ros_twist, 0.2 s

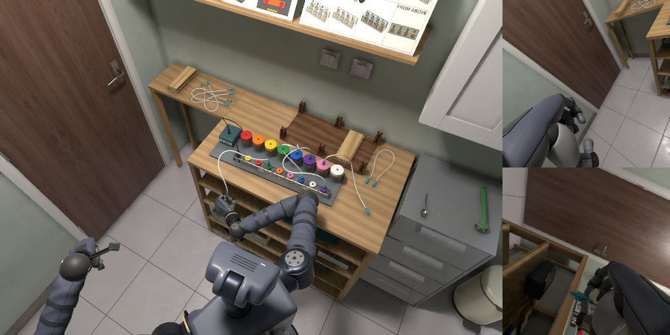R 577 -211 867, 68 -67 -28, 71 70 4, 2, tips 18 34 106, 19 57 108, 7 46 62, -10 43 55, -22 43 50. L 420 321 1159, 0 1 -100, -100 0 0, 15, tips 17 -26 106, 17 -68 108, 7 -44 74, -10 -41 66, -21 -39 60. Base. Camera -181 59 2204, 51 -27 -81, -50 -87 -3

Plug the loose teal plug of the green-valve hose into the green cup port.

right_twist: {linear: {x: 0.085, y: -0.062, z: 0.197}, angular: {x: -0.02, y: 0.01, z: -0.29}}
right_gripper: {position: 0.000}
right_thumb: {thumb_x: 0.000, thumb_y: 0.000, thumb_z: 0.000}
right_index: {index_x: 0.000, index_y: 0.000, index_z: 0.000}
right_middle: {middle_x: 0.000, middle_y: 0.000, middle_z: 0.000}
right_ring: {ring_x: 0.000, ring_y: 0.000, ring_z: 0.000}
right_little: {little_x: 0.000, little_y: 0.000, little_z: 0.000}
left_twist: {linear: {x: 0.000, y: 0.000, z: 0.000}, angular: {x: 0.00, y: 0.00, z: 0.00}}
left_gripper: {position: 0.015}
left_thumb: {thumb_x: 0.000, thumb_y: 0.000, thumb_z: 0.000}
left_index: {index_x: 0.000, index_y: 0.000, index_z: 0.000}
left_middle: {middle_x: 0.000, middle_y: 0.000, middle_z: 0.000}
left_ring: {ring_x: 0.000, ring_y: 0.000, ring_z: 0.000}
left_little: {little_x: 0.000, little_y: 0.000, little_z: 0.000}
cmd_vel: {linear: {x: 0.000, y: 0.000}, angular: {z: 0.00}}
